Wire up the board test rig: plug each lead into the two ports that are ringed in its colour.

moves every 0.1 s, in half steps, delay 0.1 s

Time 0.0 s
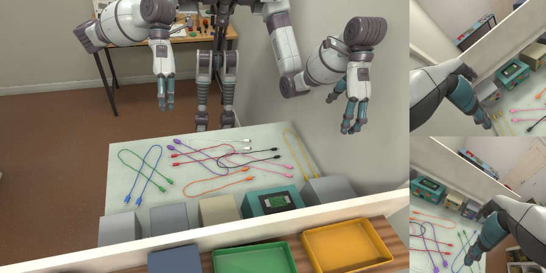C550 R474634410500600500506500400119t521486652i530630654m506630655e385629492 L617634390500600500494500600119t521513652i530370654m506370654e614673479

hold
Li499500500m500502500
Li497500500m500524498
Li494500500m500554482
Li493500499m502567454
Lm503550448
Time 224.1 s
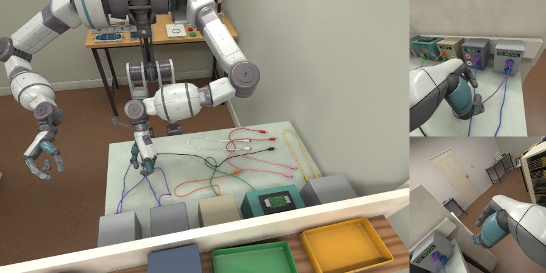C550 R366698365566544439432500427012t522535653i523580655m508555593e278661506 L441712380470589466428502570009t524463633i526420635m509446593e547644446

L525514559503540503500e574474549
L525514558501540503500e573474551
L524516560502540501500e568474551
L525518558502540501500e564474552
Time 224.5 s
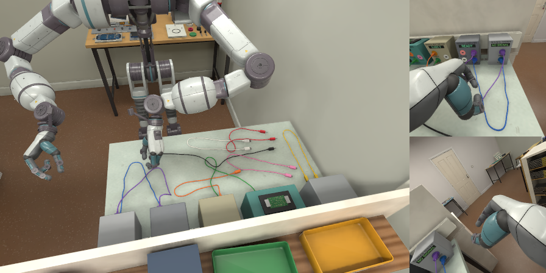C550 R366698365566544439432500427012t522535653i523580655m508555593e278661506 L445715392461589476450501587009t524463633i526420635m509446593e561639455

L524518556501540503500e560470552
L524524556501540503500
L523528553501540503500
L522534551502540501500
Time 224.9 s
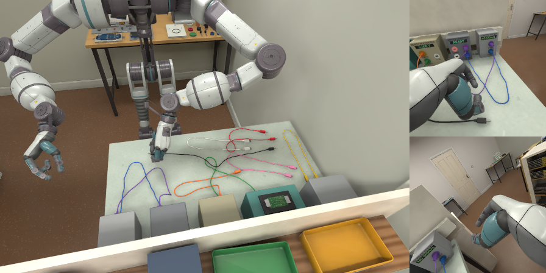C550 R366698365566544439432500427012t522535653i523580655m508555593e278661506 L450719404456589488476501597009t524463633i526420635m509446593e573634465

L519540548502536501500e529482530
L516538538502526501500
L513536528
L508524518502504501500
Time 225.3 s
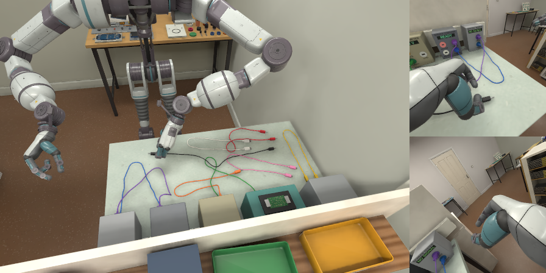C550 R366698366566544439432500427012t522535653i523580655m508555593e278661506 L454726414455589499500501600009t524463633i526420635m509446593e579631472

L504512508
hold
hold
hold
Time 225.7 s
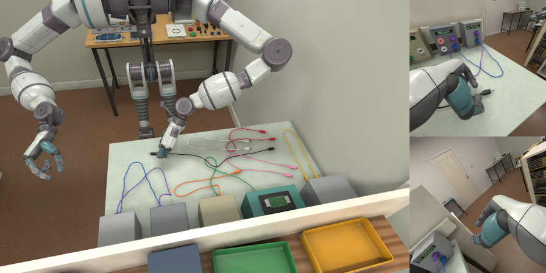C550 R366698365566544439432500427012t522535653i523580655m508555593e278661506 L455730417455589501502500600009t524463633i526420635m509446593e580633474

hold
L486506497
L472514496500502500500
L465524496
L472528496500502500500e476522478
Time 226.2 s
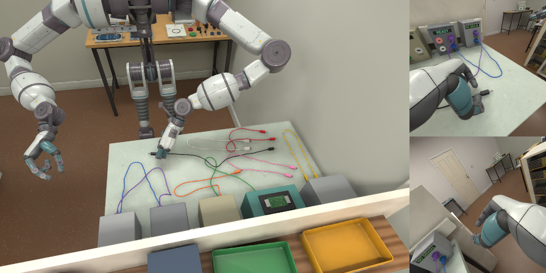C550 R367698366566544439432500427012t522535653i523580655m508555593e278661506 L452731416455589501502500600009t524463633i526420635m509446593e578635472

L482528497
L494524500
L499516502
hold
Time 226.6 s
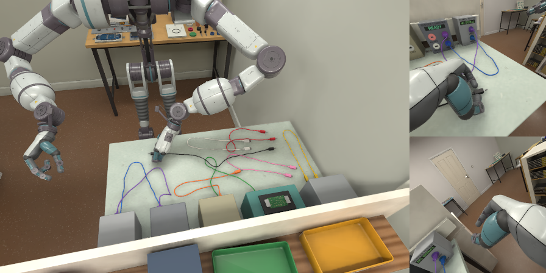C550 R366698365566544439432500427012t522535653i523580655m508555593e278661506 L448736416455589502503500600009t524463633i526420635m509446593e574639469

hold
Lt499499500i499501500
Lt499495500i500505500
hold
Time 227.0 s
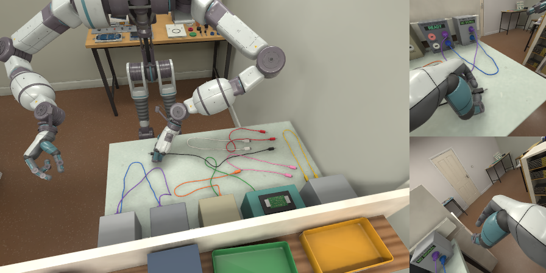C550 R366698366566544439432500427012t522535653i523580655m508555593e278661506 L448736416455589501503500600009t525463633i526420635m509446593e574639470

hold
Li500504501
Li500504501
Lt499498501i500504501
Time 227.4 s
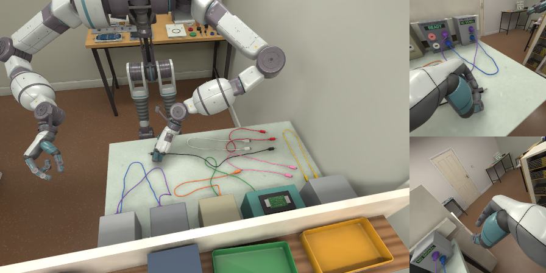C550 R366698366566544439432500427012t522535653i523580655m508555593e278661506 L448736416455589501503500600002t525459633i527425635m509446593e574639470

Lt500497500i501505500
Lt499500500i500501499m500500499
Lt500498499i501503498m500500497
L500506500t500495498i501505497m500501496
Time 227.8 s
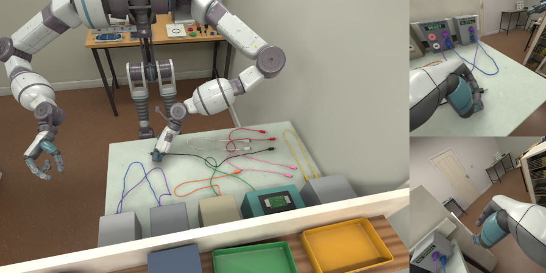C550 R366698366566544439432500427012t522535653i523580655m508555593e278661506 L448736416455589501503500600000t525458633i527429635m509446593e574639470

Lm500501496
Lt500494498i501506498m500500496
Lm500500496
Lm500500496
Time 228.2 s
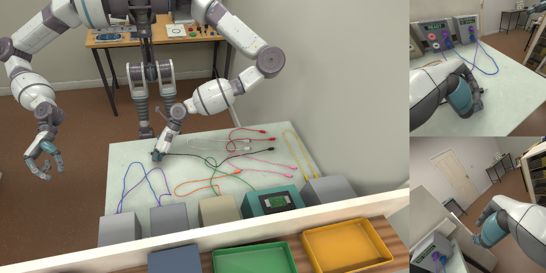C550 R366698366566544439432500427012t522535653i523580655m508555593e278661506 L448737416455589502503500600000t525457632i527429634m509447588e574639470

Lm500500496
hold
Lm500500496
L500494500t501489496i502510495m500499497
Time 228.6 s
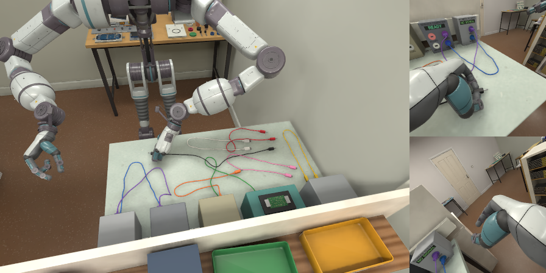C550 R366698366566544439432500427012t522535653i523580655m508555593e278661506 L448737416455589501503500600000t525457632i528429635m509446583e574639470

L500476500t502482492i503517491
L503456493500498500500t502482491i503517490m500498498e508468495
L510442485502494501500t502485493i502515491m500499498e512456492
L521438472504486500500t502489496i502511494m500499497e512452492
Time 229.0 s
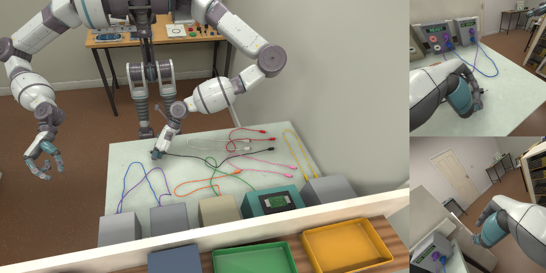C550 R366698365566544439432500427012t522535653i523580655m508555593e278661506 L448732415455589501503500600000t524456632i527429636m509445580e575637469

L531438458504476500500t502491496i502510495e511454493
L539438442507470498500t502490495i502511494
L543444435507468498500
L549448433509466499500t502487495i502513493m500500501
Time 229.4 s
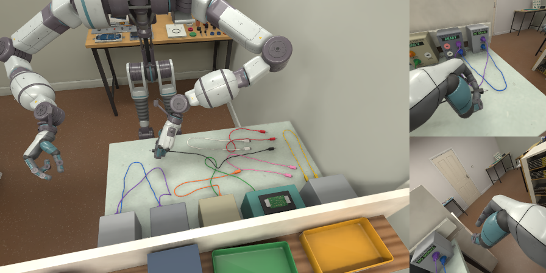C550 R366697365566544438432500427012t522535653i523580655m508555593e278661506 L454720407455589497488497599000t524456633i527429636m509444577e577627468

L552452434508466501500t503485493i503515491e506464496
L559454434506466500500t503483492i503517490e506462496
L567458440506466500500t503484492e509466504
L575464447506464500500t502488495i502513493m500500499e514472514
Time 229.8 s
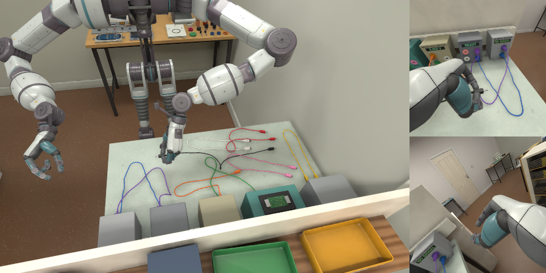C550 R366698365566544439432500427012t522535653i523580655m508555593e278661506 L464709394455589492465491593000t524456633i528429636m509444578e579620468

L583470456506464500500t501491496i498510494e518474520
L586476464506466500500t502490495i498511493e521478525
L592482472507466503500i501510494e523484530
L593482473507466503500t503490496m500500501e524484533
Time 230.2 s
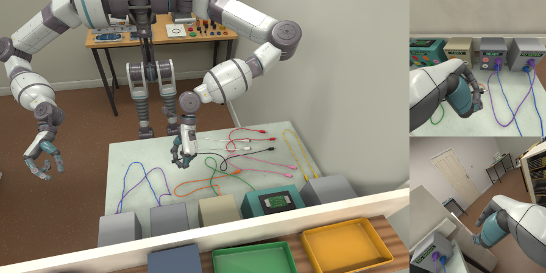C550 R366698365566544439432500427012t522535653i523580655m508555593e278661506 L481703384457589485444486582000t524456633i527429636m509444577e583615471

L596484476506464502500e522486532
L594484477505466504500t502489495i502511494e520486531
L596488478505464504500t502490495i502510494e519488530
L595488480505466504500e517490530
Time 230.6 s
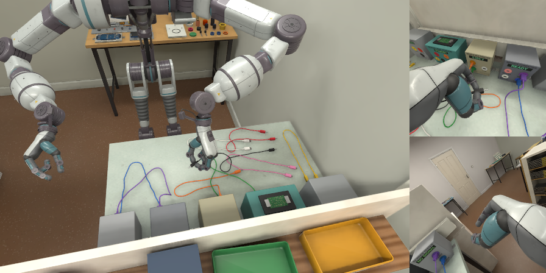C550 R366698365566544439432500427012t522535653i523580655m508555593e278661506 L500699379458588479427481565000t525456633i527430636m509444578e587612478

L596490483505466504500t502489495e515492529
L599496488504464506500t502490496e516494532
L598502494504464506500e516496532
L598506500504466506500e517498534
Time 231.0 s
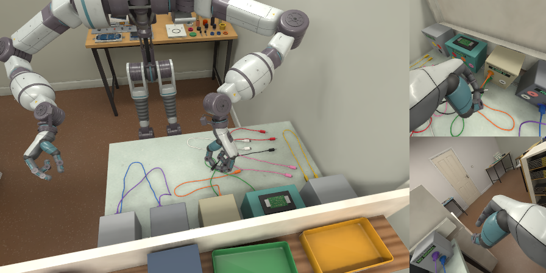C550 R366698365566544439432500427012t522535653i523580655m508555593e278661506 L519697375461588472414476545000t525456633i527430636m509444578e591610485

L598510507502466505500e516502536
L597514509502464505500e515504535
L594522512502464505500e513506533
L591530513502464507500e511508528
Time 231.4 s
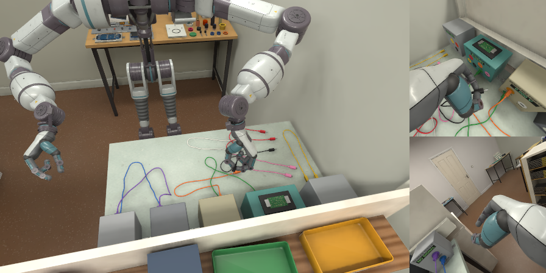C550 R366698365566544439432500427012t522535653i523580655m508555593e278661506 L539699375464586464407471522000t525456633i527430636m509444578e594610492

L589540514502466507500e508512524
L584548510500466506500e504516517
L576560509500464506500
L566574506500464504500t502489495
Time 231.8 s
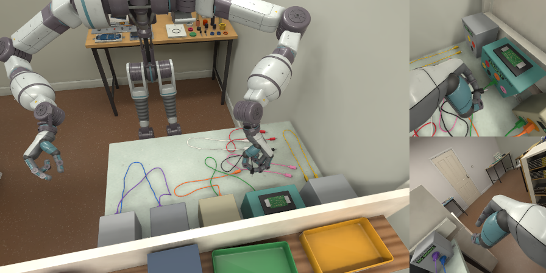C550 R366697365566544438432500427012t522535653i523580655m508555593e278661506 L558706377469585457406465500000t525456633i527430636m509444578e596612498

L560572493499466504500t502487494i502513493
L548570480499472504500t503485492i503515491e483528470
L538562467499480504500t503483491i503516490
L524542460499490502500t504481490i504518488
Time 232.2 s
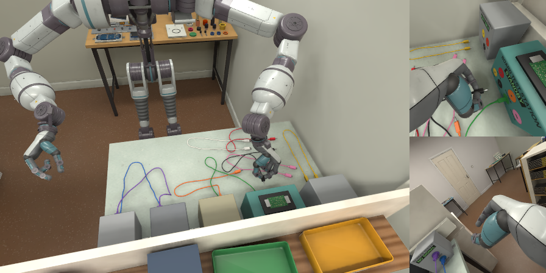C550 R366698366566544439432500427012t522535653i523580655m508555593e278661506 L570721376476584451410461478000t525456633i527430636m509444578e594619495

L513530464500496500500t503479489i501520486
L505516474
L503506486t504481490i503519488
Lt503485492i502515491m500500499
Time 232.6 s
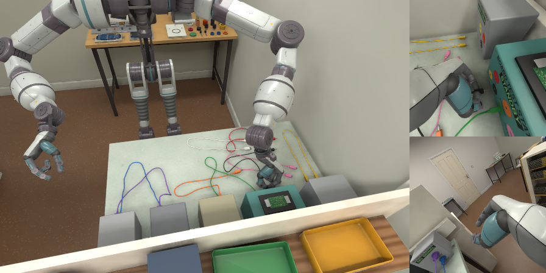C550 R366698365566544439432500427012t522535653i523580655m508555593e278661506 L574728369477583449412460474000t524456633i528430636m509444578e591622488

L501500498t503489494i502512493m500499498
Lt503490496i502509495
Lm500499500
Lm500501501
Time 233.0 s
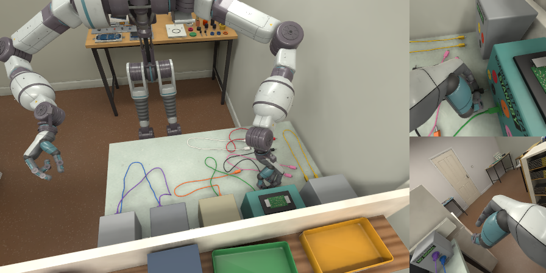C550 R366698366566544439432500427012t522535653i523580655m508555593e278661506 L574728368477583449412460474000t525456633i528430636m509443577e590623488

hold
hold
hold
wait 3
L502498494
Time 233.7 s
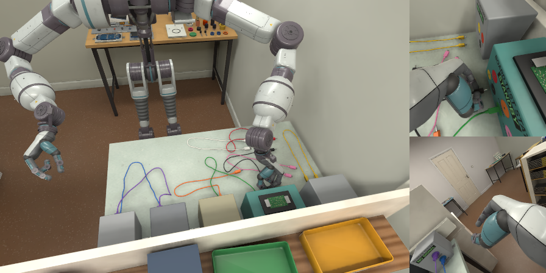C550 R366698365566544439432500427012t522535653i523580655m508555593e278661506 L574728368477583449412460474000t525456633i528429636m509444578e590623488

L502498490498502499500
L499498485496502499500
L499500485496502499500
L500498487
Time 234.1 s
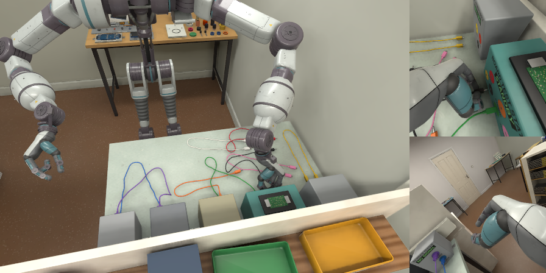C550 R366698365566544439432500427012t522535653i523580655m508555593e278661506 L574728366477582448411460476000t525456633i528429636m509444578e590623487

L502498490498500499500
L501500492
L500502494
L500500494
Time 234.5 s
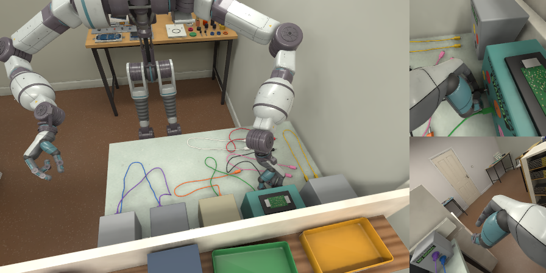C550 R366698365566544439432500427012t522535653i523580655m508555593e278661506 L574728364478582447411461476000t525456633i528429636m509444578e589624486

hold
Lt503488494i502512493m500500501
Lt503486493i502514492
Lt503484492i503516491
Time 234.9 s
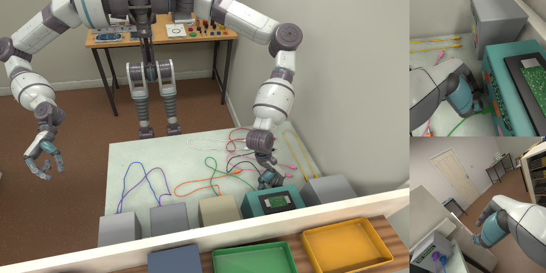C550 R366698366566544439432500427012t522535653i523580655m508555593e278661506 L575728364478582447411461476000t525456633i527429636m509444578e589624485

Lt504482490i504517489
Lt504480489i504519488
L500502496t504478488i505521486
L501502492t504477487
L500500487i505522485e496496488
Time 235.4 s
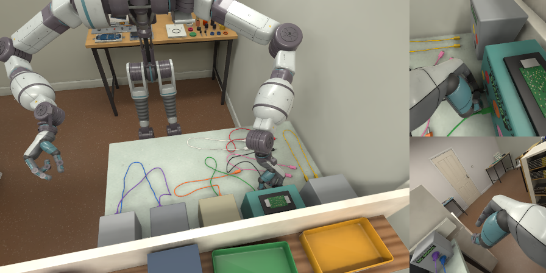C550 R366698366566544439432500427012t522535653i523580655m508555593e278661506 L574728363478582447411461476000t525456633i527429636m509444579e589624485

L501500485e494494487
L499502485
L499500485
L500502483
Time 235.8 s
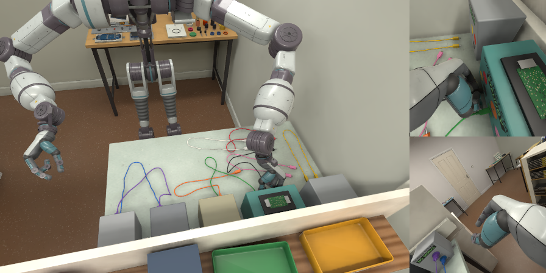C550 R366697366566544439432500427012t522535653i523580655m508555593e278661506 L575728362478582447411461476000t524456633i527429636m509444579e588623484

L500500483
L500500483
hold
L500498483
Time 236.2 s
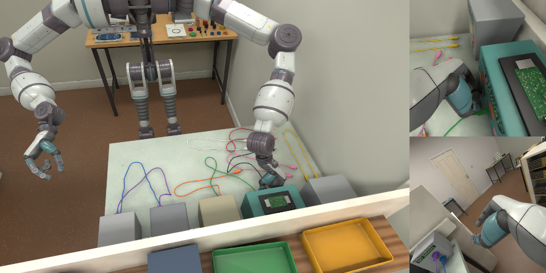C550 R366698366566544439432500427012t522535653i523580655m508555593e278661506 L575728361478582447411461476000t523455632i527429636m509444579e588624483

Lt505479488
L500500483
L500500483
hold
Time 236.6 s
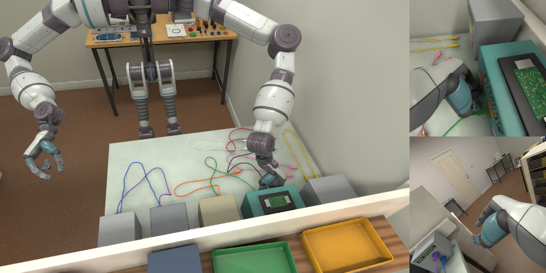C550 R366697366566544438432500427012t522535653i523580655m508555593e278661506 L575728361478582447411461476000t522455632i527429636m509444579e587624482

hold
L500500489
L498502493
L498504493
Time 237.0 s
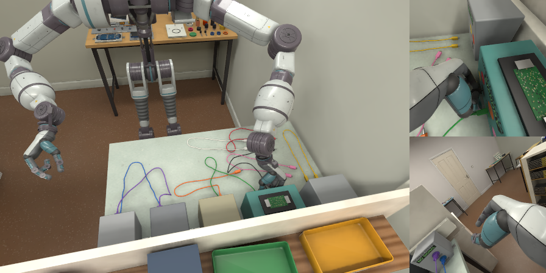C550 R366697366566544438432500427012t522535653i523580655m508555593e278661506 L575728361478582447411461476000t522455632i527429636m509444579e587624482

L498506493
hold
hold
hold
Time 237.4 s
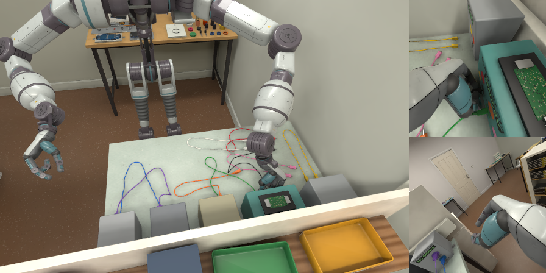C550 R366698366566544438432500427012t522535653i523580655m508555593e278661506 L575728361478582447411461476000t522455632i527429636m509444579e588624483

L500504487
L499504485
L501504481
L501504479
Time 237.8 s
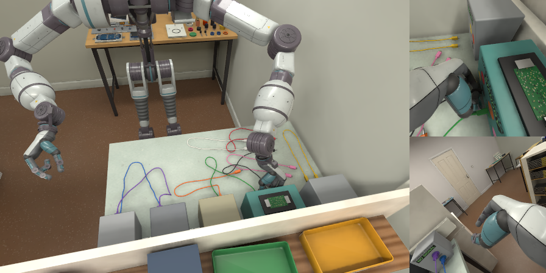C550 R366698366566544439432500427012t522535653i523580655m508555593e278661506 L575728361478582447411461476000t522455631i527429636m509444579e587624482

L502502477
hold
hold
hold
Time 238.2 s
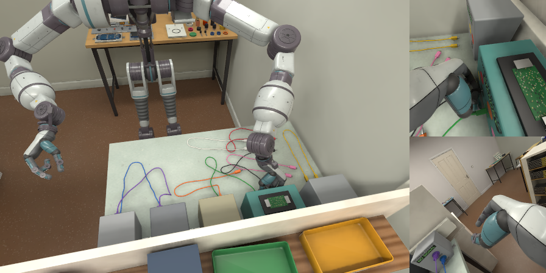C550 R366697366566544438432500427012t522535653i523580655m508555593e278661506 L575728360478582447411461476000t521455631i527429636m509444579e587624482

hold
L501504485
L499504491
L499506491
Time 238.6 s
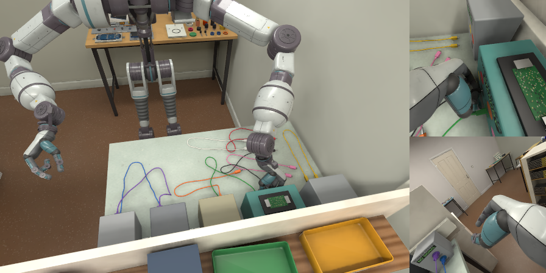C550 R366697366566544438432500427012t522535653i523580655m508555593e278661506 L575728360478582447411461476000t521455631i527429636m509444579e587624482

hold
hold
hold
hold
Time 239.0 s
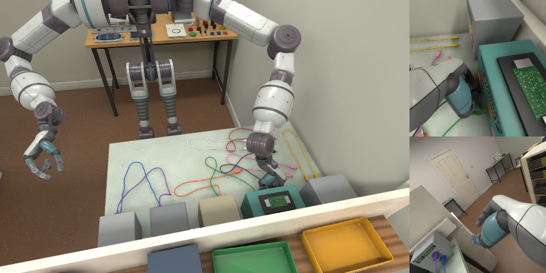C550 R366698366566544438432500427012t522535653i523580655m508555593e278661506 L575728360478582447411461476000t522455631i527429636m509444579e587624482

L499506485
L501506481
L501504479
L503504475
hold
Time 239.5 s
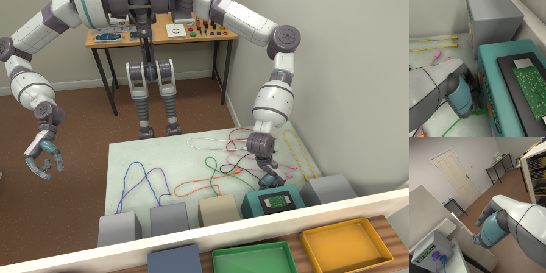C550 R366697366566544438432500427012t522535653i523580655m508555593e278661506 L575728360478582447411461476000t521455631i527429635m509444579e587625482

L503504475
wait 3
L503504482
L502502488e500492496
L502502494
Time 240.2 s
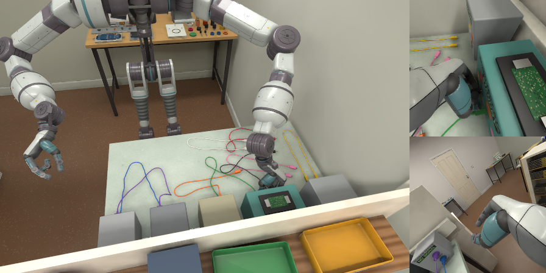C550 R366697366566544438432500427012t522535653i523580655m508555593e278661506 L575728360478582447411461476000t520455630i527429635m509444579e587625482

L501500498t505484493i503517490
L501500498t501495498i501506497
Lt499500500i499500500
Lt499501500i498499500
